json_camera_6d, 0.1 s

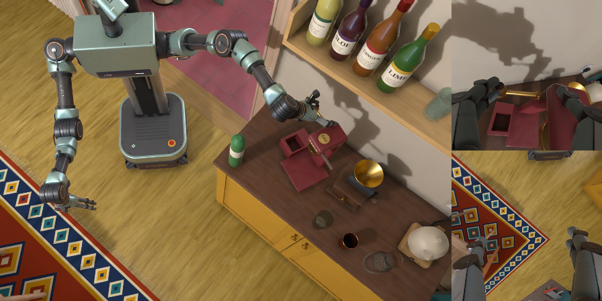R -629 238 1541, -3 36 93, 100 -8 6, 126, tips 0 -75 146, 12 74 147, -12 74 147. L 357 -136 1347, 73 0 69, 50 68 -53, 94, tips 0 58 144, 12 -52 147, -12 -54 146. Camera 2383, 3 -36 -93
{"right": {"position": [-0.629, 0.238, 1.541], "rotation": [-0.093, -0.928, 0.361, 0.995, -0.076, 0.060], "gripper": 0.126, "thumb": [0.000, -0.075, 0.146], "index": [0.012, 0.074, 0.147], "middle": [-0.012, 0.074, 0.147]}, "left": {"position": [0.357, -0.136, 1.347], "rotation": [0.468, -0.734, -0.491, 0.505, 0.679, -0.533], "gripper": 0.094, "thumb": [0.000, 0.058, 0.144], "index": [0.012, -0.052, 0.147], "middle": [-0.012, -0.054, 0.146]}}

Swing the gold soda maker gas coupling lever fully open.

{"right": {"position": [-0.629, 0.238, 1.542], "rotation": [-0.093, -0.928, 0.361, 0.995, -0.076, 0.060], "gripper": 0.126, "thumb": [0.000, -0.075, 0.146], "index": [0.012, 0.074, 0.147], "middle": [-0.012, 0.074, 0.147]}, "left": {"position": [0.362, -0.126, 1.378], "rotation": [0.543, -0.649, -0.533, 0.487, 0.760, -0.430], "gripper": 0.079, "thumb": [0.000, 0.035, 0.146], "index": [0.012, -0.052, 0.147], "middle": [-0.012, -0.052, 0.147]}}
